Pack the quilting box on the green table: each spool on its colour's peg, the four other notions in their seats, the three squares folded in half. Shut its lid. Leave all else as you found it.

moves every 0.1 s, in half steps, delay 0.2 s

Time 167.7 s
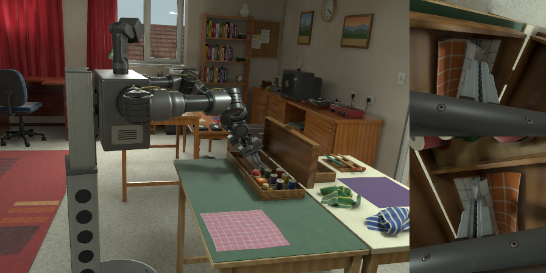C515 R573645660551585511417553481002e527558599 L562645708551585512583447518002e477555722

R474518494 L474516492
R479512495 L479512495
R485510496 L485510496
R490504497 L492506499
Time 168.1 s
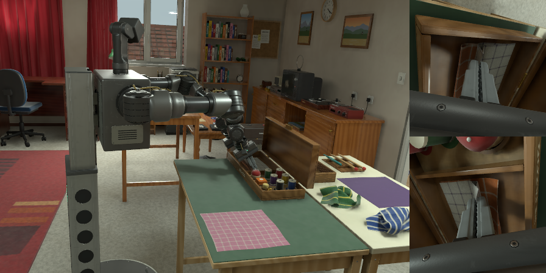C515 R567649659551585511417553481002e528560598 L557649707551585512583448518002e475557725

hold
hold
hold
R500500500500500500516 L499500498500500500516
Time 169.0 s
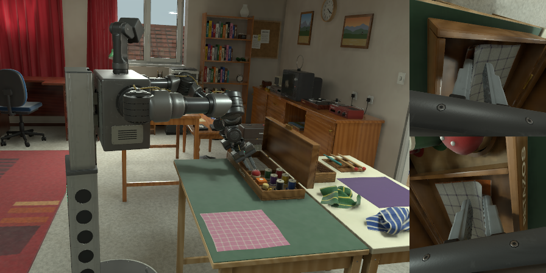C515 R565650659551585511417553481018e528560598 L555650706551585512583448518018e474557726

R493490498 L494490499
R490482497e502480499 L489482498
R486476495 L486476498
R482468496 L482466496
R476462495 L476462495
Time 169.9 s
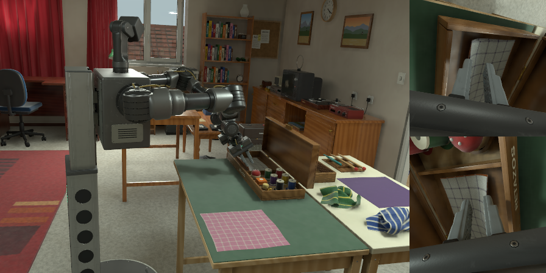C515 R560640657551585512417553481018e529551596 L549640705551585512583447518018e471549730

R475458493e496462498 L474456494
R481466494 L479466495
R489482498 L489482498
R494494499 L496494498
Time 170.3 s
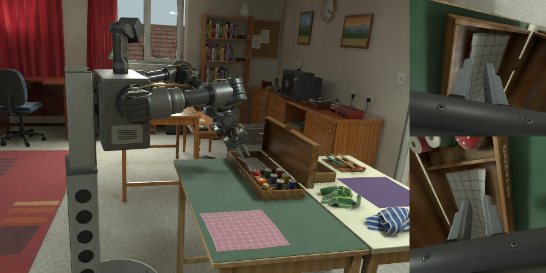C515 R555632656551585512417553481018e528546595 L544632704551585512583447518018e468542732

hold
hold
hold
R500498500 B500500497
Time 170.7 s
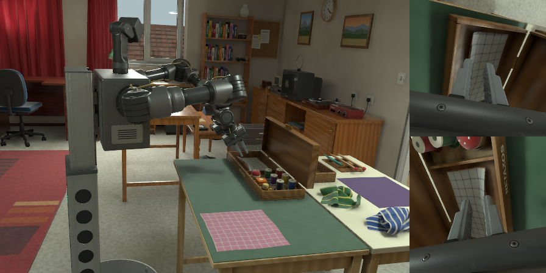C515 R553630656551585511417553481018e528544595 L543630704551585512583448518018e467540732

B500500489
B500500476
R502500496 L502500496 B500500462
B500500451
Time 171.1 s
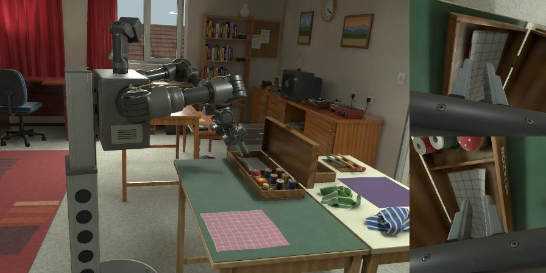C515 R554630655551585511417553482018e528544594 L544630702551585511583448517018e469540732

R501500494 B500500441
L500498497 B500500433
R499500498500502500500 B500500426
R500500497 L500498497 B500500422
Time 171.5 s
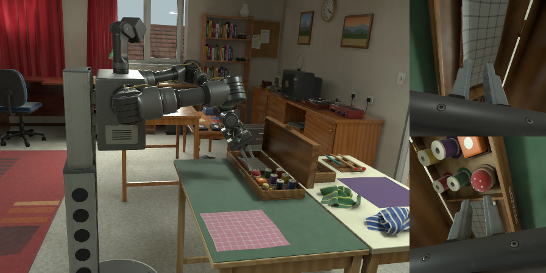C515 R559630634552585504415553493018e526544578 L555630683552585504585448506018e485541722

B500500420
L500500497 B500500420
B500500422
B500500424
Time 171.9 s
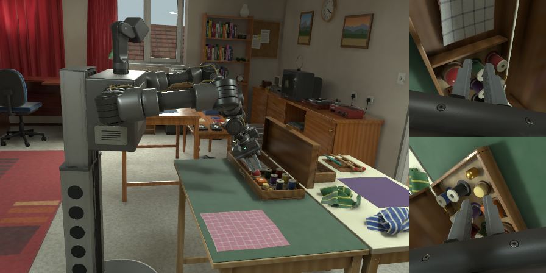C515 R562630599552585492416552513018e516544552 L569630647552585493584448487018e509540701

B500500431
B500500440
B500500450
B500500460
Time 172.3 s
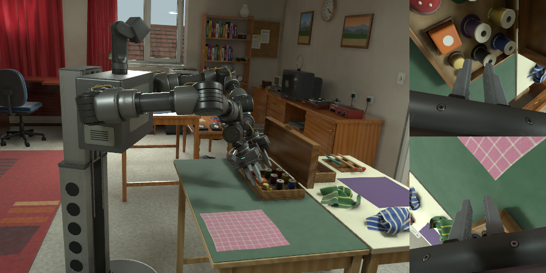C515 R557630565549585481421552531018e502544529 L574630610549585482580448469018e527541676

R501498504 L499498506 B500500473
B500500486
R502500506500498500500 L500500507
R501500504 L501500504
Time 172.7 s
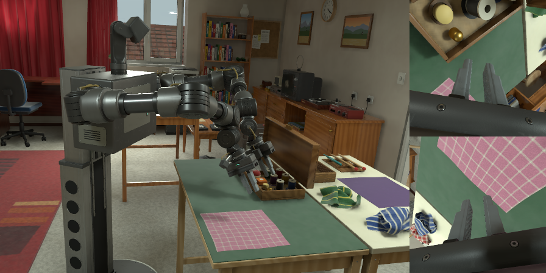C515 R551630547546585475425552540018e492544517 L573630590546585476575448460018e535541661

hold
hold
hold
hold
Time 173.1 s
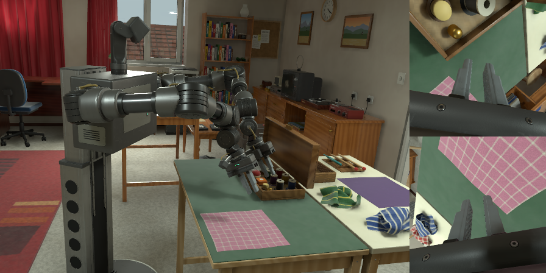C515 R550630547546585475425552540018e492544517 L574630590546585475575448460018e535541660

hold
R498500494500496503500 L494500495500496503500
R498500484500492507500 L485500486500492507500
R496502471503486510500 L473502473501486512500
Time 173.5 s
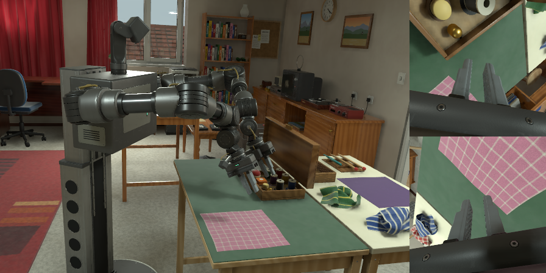C515 R550630546546585475425552540018e492544517 L573630590546585475575448460018e535540660

R495504462503482515503 L465504466503482515503
R490506453504476519500 L457506457504476519500
R491506447504474522507 L451508454504472522510
R490506443503472525500 L446510453503470525500
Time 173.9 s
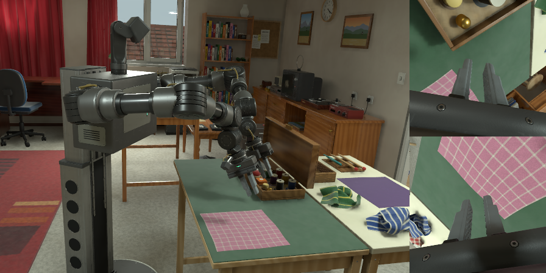C515 R550631542543588480419547534021e490543511 L569630586543588479581453465018e535540654

R490508443503470525508 L445510448503472525508
R489510441503470525500 L444510450503472525500e483510423
R489512441505470524507 L445512448503472525507e481512423
R489512441503472525500 L445512448503470525500e477510425
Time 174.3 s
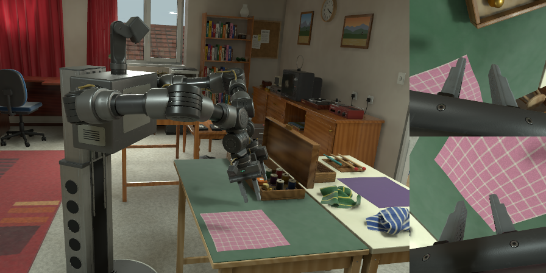C515 R548632532531594488408533519036e486543501 L560632577531594488592467481036e533542640

R490512443503472525505 L445512448503470525505e477520428
R490516443503472525500 L444514450505470524500e474518430
R490518443503470525500 L445518451503470525500e470516428
R489520444502472523500 L448520449502472523500e469514434
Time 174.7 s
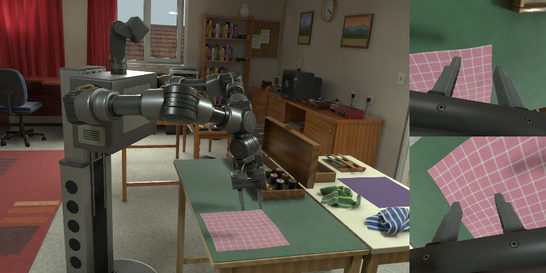C515 R546634521517598495402517502048e484543496 L549634567517598495598482499048e529544626

R490522448503474520500 L453522453503476520500
R491526454502484513500 L455526456502484513500
R495532462 L463530463
R497530475 L475528476
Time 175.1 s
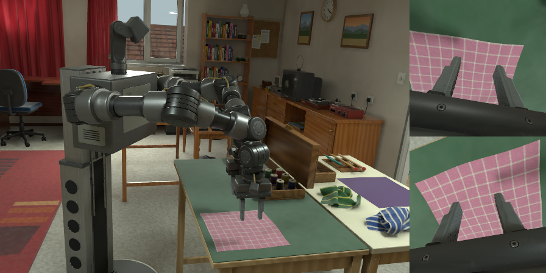C515 R544638510502600500401502484048e486545499 L539638557503600499599497517048e523548614

R499522488 L488524487
R500512497
L500506500
hold
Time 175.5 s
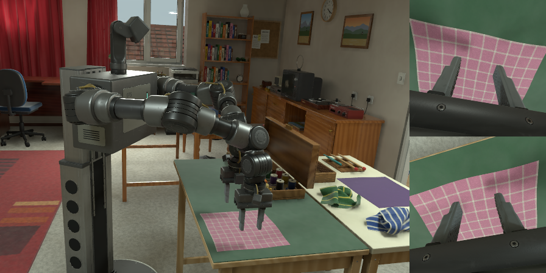C515 R543643504500600501402500481048e486550498 L534643552500600500598500520048e520553608

hold
hold
R504510502 L502510503
R509520506500498500500 L505522506
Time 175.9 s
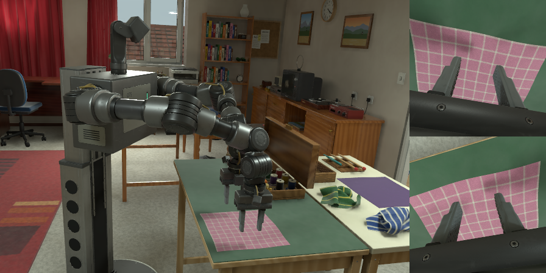C515 R543644504500600500402500481048e486550499 L534644552500600500598500520048e520553607

R515536511500494500500 L508538511500496500500
R519546513500492500500 L508546511500494500500
R515550511 L507548510500492500500
R511542505499496498500 L504542505
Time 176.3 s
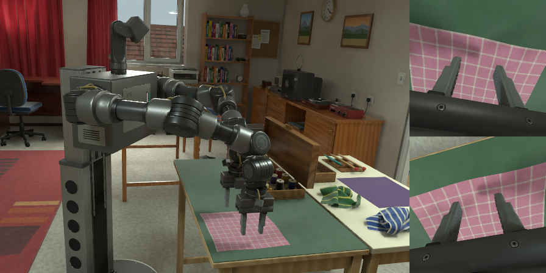C515 R545648506500600500402500478048e487553501 L535649553500600500598500521048e520556608

R503530500 L501530502
R500520500 L498518501
L498508501
hold
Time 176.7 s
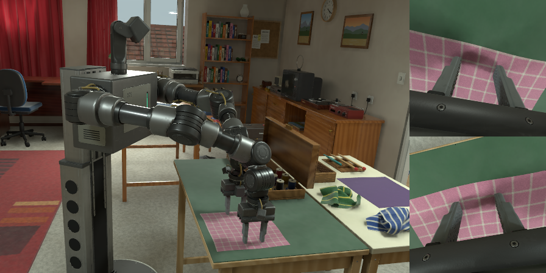C515 R547656507500600500403500476048e489560506 L536656554500600500597500524048e520562608

R500500500
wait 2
L500500500
R500502500 L500502500
R500504500 L500504500
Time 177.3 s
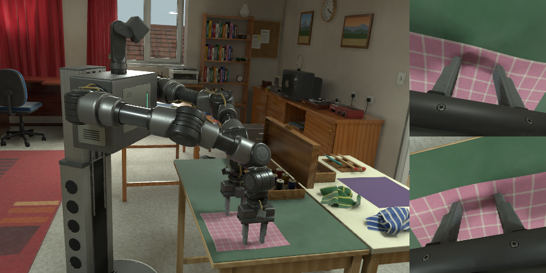C515 R547657507500600500403500476048e489561506 L535657554500600500597500524048e520562608

R498506501 L500506500
R498506501
R500506500 L500504500
R500506500500500500460 L500504500500498500490
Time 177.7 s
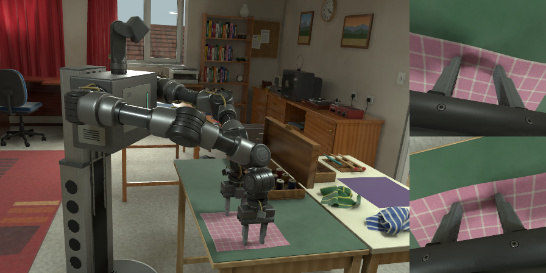C515 R547657507500600500403500476048e489562506 L535657554500600500597500524048e520563608

R500506500500500500490 L500504500500498500490
R500506500500500500490 L500504500500500500490
R500506500500500500490 L500506500500500500490
R501506502500500500490 L503504500500500500490
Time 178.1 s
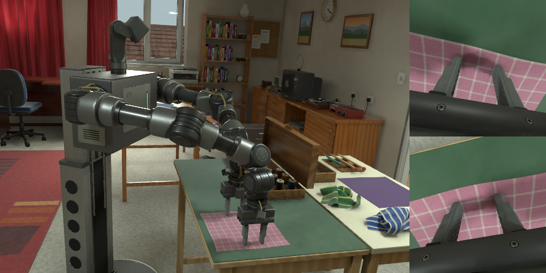C515 R547657507500600500403500476041e490562507 L535657554500600500597500524039e520563608

R501506502500500500490 L503504500500500500490
R501506502500498500490 L503504500500500500490
R500506500500498500490 L501506502500500500490
R500506500500500500490 L500504500500500500490
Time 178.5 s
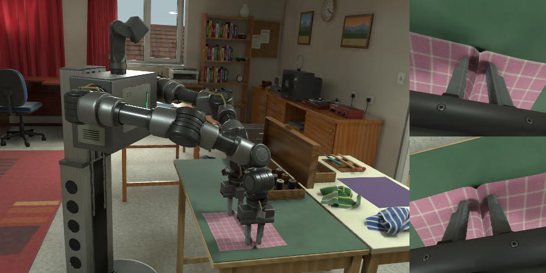C515 R547657507500600500403500476022e490562507 L535657554500600500597500524021e520563608

R500504500500500500490 L500504500500500500491
R500506500500500500495 L502504499500500500495
hold
R503506500
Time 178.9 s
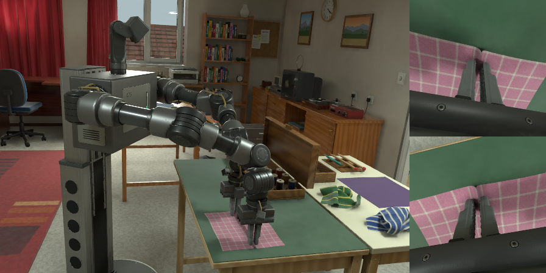C515 R547657507500600499403500476003e490562507 L535657554500600500597500524003e520563608

R503504500 L503506500
hold
R503506500
L503504500
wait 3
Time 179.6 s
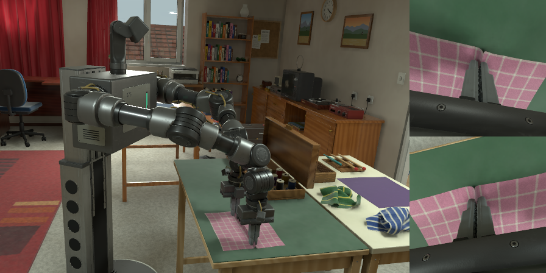C515 R547657507500600500403500476002e490562507 L535657554500600500597500524002e520563608

L503506500
hold
hold
L503504500
hold
hold
L503506500
R503504500
hold
R503506500 L503504500
hold
hold
hold
L503506500
hold
hold
L503504500
hold
hold
L503506500
hold
R503504500
L503504500
R503506500
hold
hold
L503506500
hold
hold
hold
L503504500
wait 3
R503494500 L503494500
R503480500 L503480500
R502462499e498480487 L502462499
R498448501 L497448500
R498436501 L497436502
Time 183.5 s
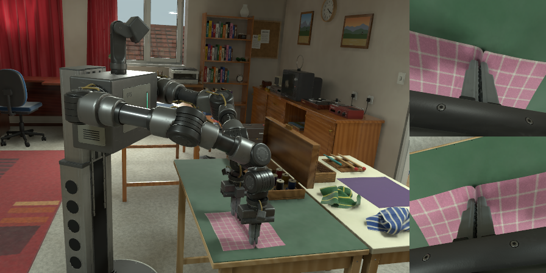C515 R547656507500600500403500476002e489560506 L536655554500600500597500524002e521561609

R500426503 L498428504
R501420504 L501418504e504430512
R499414508501502502500 L501414509501502502500e500424510
R492414513501508502500 L506412515501508502500e501422519
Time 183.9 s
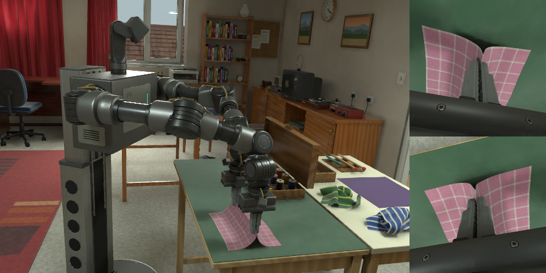C515 R547645507500600500403500476002e489554504 L535645554500600499597500524002e522555611

R486416518500516500500 L514418522500516500500e501426522
R480426527500524500500e485442486 L522426534500524500500e502426533
R477432536500528500500e483442490 L527434544500528500500e506430542
R476444549501530502500e487448499 L528444556500530500500e512444553
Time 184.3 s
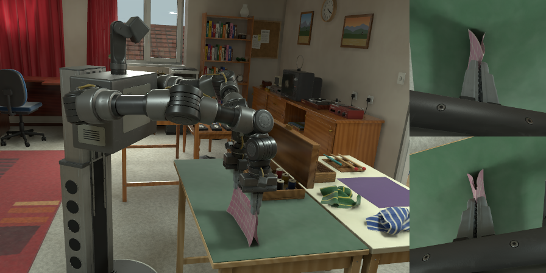C515 R546629509500600500402500480002e487543502 L537629557500600500598500519002e522541614

R476454562500532500500e491452509 L530454565500532500500
R476468572500532500500e496464515 L530466572500532500500
R476476579500532500500e498466521 L530476575501532502500
R477484581501530502500e503480525 L530484575501530502500
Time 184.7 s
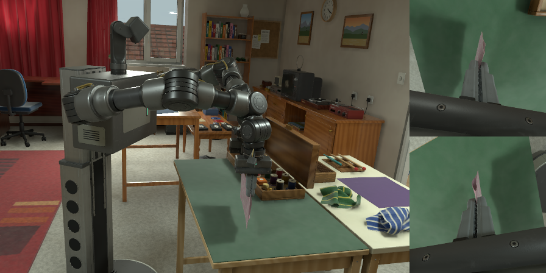C515 R542618517500600500400500500002e484533501 L542618566500600500600500500002e524529623

R478488582501532502500e505480531 L529490573500530500500
R477494584501532502500e508484534 L529494573500530500500e515492565
R477496584500530500500e509488536 L527496572502530499500e513496562
R479496580500528500500 L525496566502528499500e510496555
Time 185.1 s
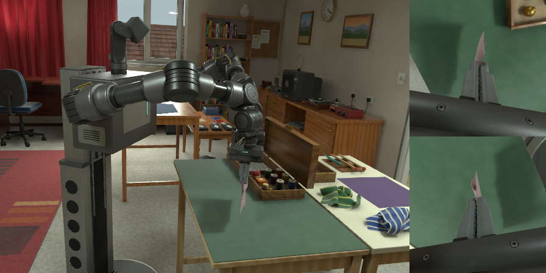C515 R538614532500600500402500520002e484528506 L548614580500600500598500480002e527524636

R483498572500526500500 L522498558500526500500e506492545
R485500558500520500500e508496531 L517498544500520500500
R488500548500516500500e504490529 L514500537500516500500
R490500537500512500500e502490523 L510500527500512500500
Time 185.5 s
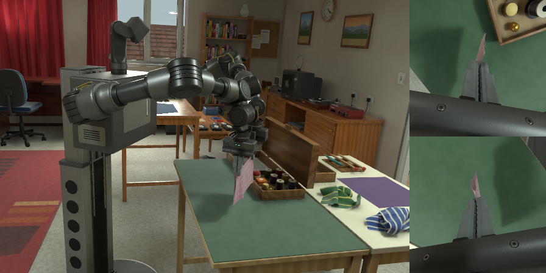C515 R534613548500600499408500538002e486526512 L553614593500600500592500462002e529523647

R493500527501510502500e502496516 L507500520500510500500
L504498509
L502500503
R499500498
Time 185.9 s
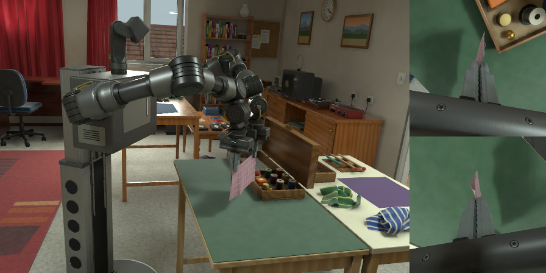C515 R532614556500600500412500547002e487525518 L555614599500600499588500453002e529522652

L500500500
hold
hold
hold
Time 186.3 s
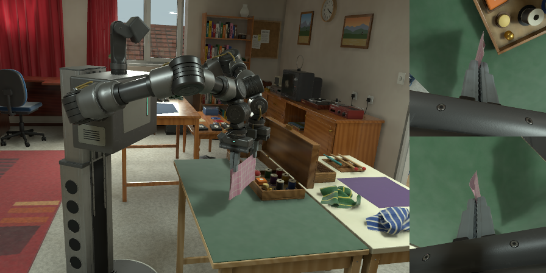C515 R532614556499600500412500547002e487525518 L555614599500600500588500453002e529522652

R500500500
hold
hold
hold
hold
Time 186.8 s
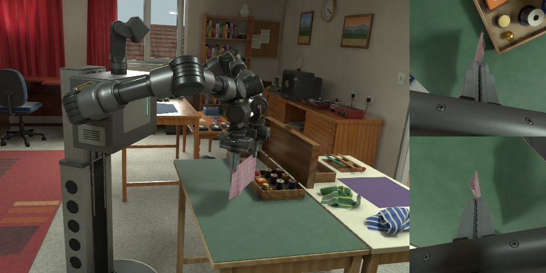C515 R532614556499600500412500547002e487525518 L555614599500600500588500453002e529522652

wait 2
B500500504
B500500514
B500500528
R501498504 L501500504 B500500541
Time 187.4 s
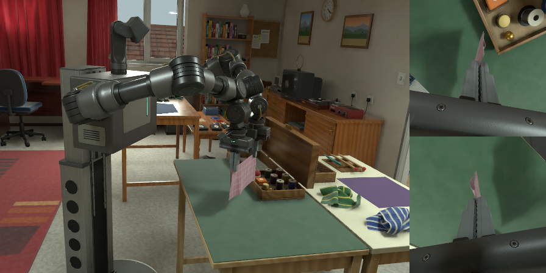C515 R532614557499600500412500547002e488525519 L555613600500600500588500453002e529522654

L500500507 B500500551
B500500561
R500500503 B500500568
L498498501 B500500574
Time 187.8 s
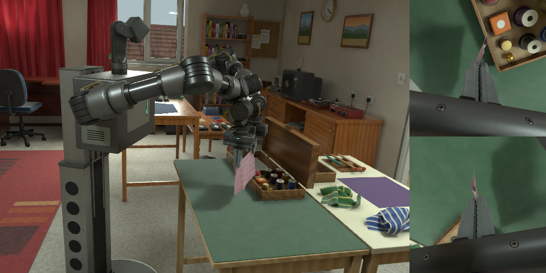C515 R537614570499600500407500537002e496525527 L555614616500600500593500463002e524522665

B500500577
B500500581
B500500581
B500500580
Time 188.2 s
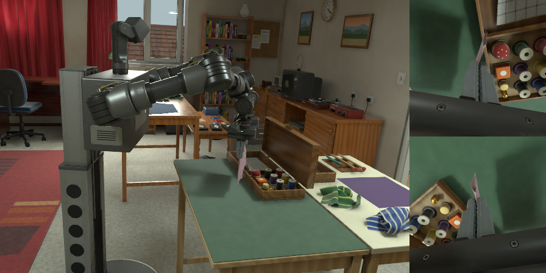C515 R541614599499600500402500517002e510525548 L549613647500600500598500483002e508522689

B500500574
R499500498502500499500 B500500569
B500500561
B500500552
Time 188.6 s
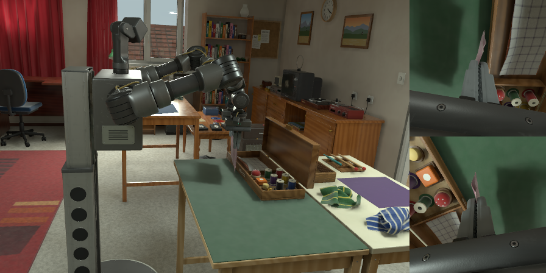C515 R539614630500600499400500494002e520525574 L536613679500600499600500506002e487522711

R500498497 B500500541
L500500497 B500500528
R502498496 L502500496 B500500516
R504500495 L504500495
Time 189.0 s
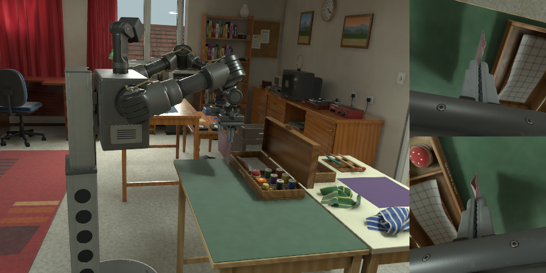C515 R533614652500600500402500478002e524525594 L522613700500600499598500522002e467522723

hold
hold
hold
hold
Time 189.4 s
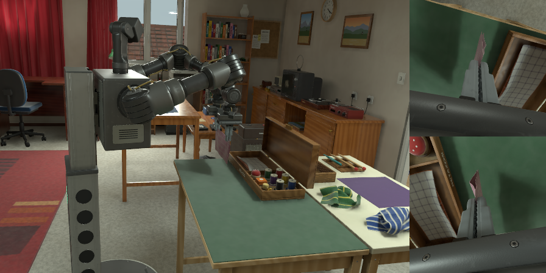C515 R532613654500600500403500476002e525525595 L521614701500600500597500524002e466522724

hold
hold
hold
hold
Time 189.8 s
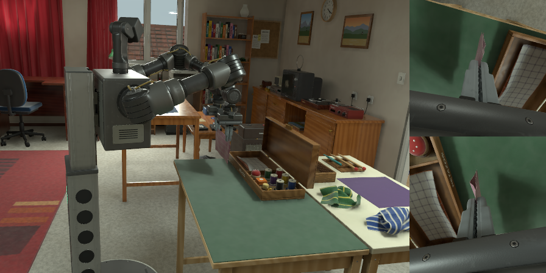C515 R532614654500600500403500476002e525525595 L521614702500600500597500524002e466522724

hold
hold
R502500499 L502500499
R510500500500500497500 L510500500500500497500
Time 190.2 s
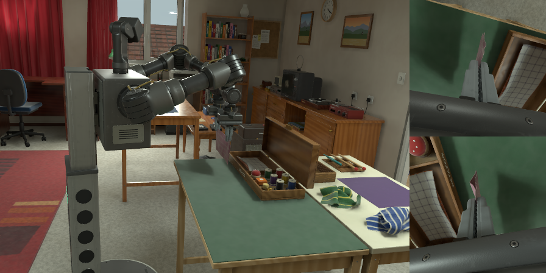C515 R532614654500600500403500476002e525525595 L521614701500600500597500524002e466522724

R521500502501500494500 L521500502502500493500
R534498505502500489500 L534500505503500490500
R542498507504502485500 L545500507503502488500
R553498508504502482500 L556500509504502482500
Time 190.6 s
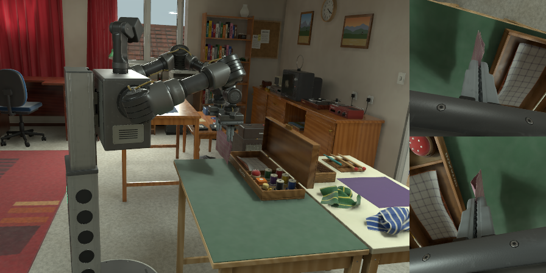C515 R535614654502600500403502476002e525525595 L523614702503600501597497524002e467522723

R566500509505502479500 L566500509506502478500
R577500511505502476500 L577500511507502475500
R581502513507502473500 L587500514506502474500
R587502514507500473500 L591500516506502471500
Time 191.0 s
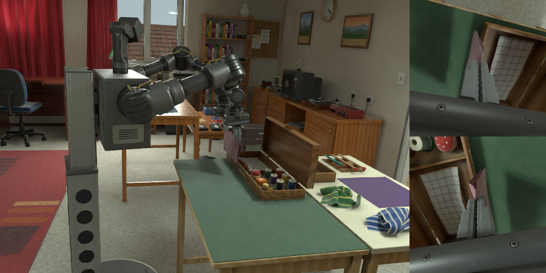C515 R546613656514599503404515478002e524525596 L534614703514599503596485522002e469524721

R588502515506500471500e497508512 L591502516506500471500e518520484
R589502517506500471500e496512515 L589502517508500470500e519522481
R587504518508500470500e496516515 L589504517506500471500e520526483
R586508516507500473500 L586508516506500471500
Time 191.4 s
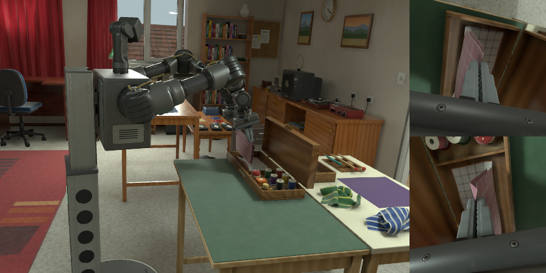C515 R562614658531595507408532479002e524527597 L551614706531595507592468521002e472528719

R583512516507500473500 L585512518507500473500
R571518515505500479500 L572518514505500479500
R559520514502500486500 L561520512503500488500
R545522511e502548513 L545522511
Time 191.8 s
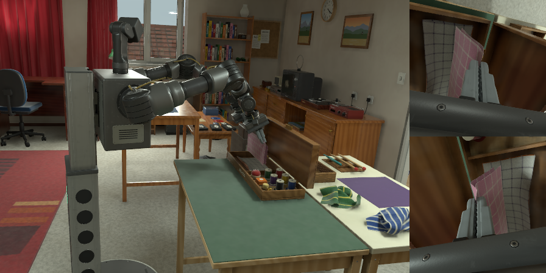C515 R578616661548587511415549481002e524532600 L567616709547587510585451519002e476534715

R533524508 L533524508500500497500
R522522504502500499500 L522522504500500497500
R514516502 L514516502
R506508501 L506508501
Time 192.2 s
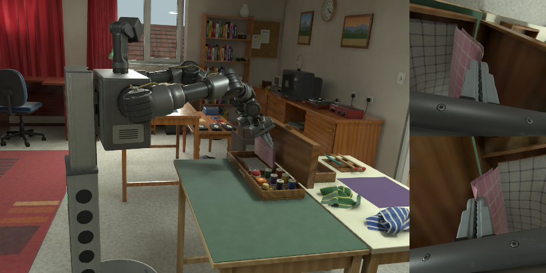C515 R586620663551585511417552481002e524540604 L576620711551586511584448519002e480542710

hold
hold
hold
hold
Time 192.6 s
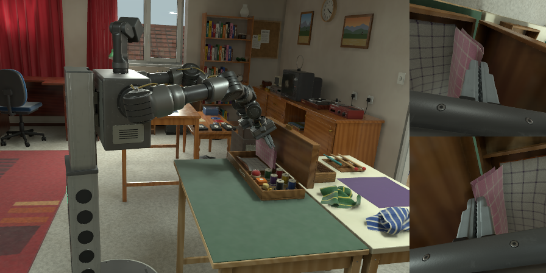C515 R588622663551585511417552481002e524543604 L577622711551585511583448518002e482544708

hold
hold
hold
hold
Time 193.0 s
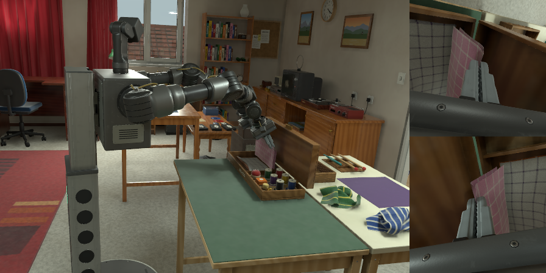C515 R588622663551585511417553481002e524543604 L577622711551585511583448519002e481544708

hold
hold
hold
hold
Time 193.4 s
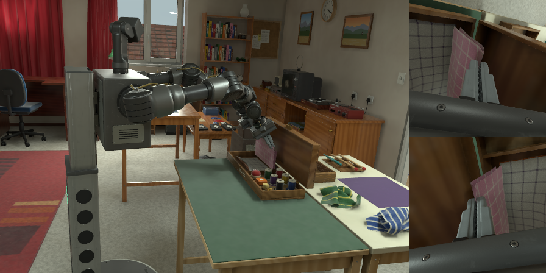C515 R587622663551585511417553481002e524543604 L577622711551585511583448519002e481544708

hold
R496508498 L496508498
R493516498 L493518498
R488528497 L488528497
R486532498e508522494 L486530498
R482534496e510524490 L482534496
R479534495 L479534495
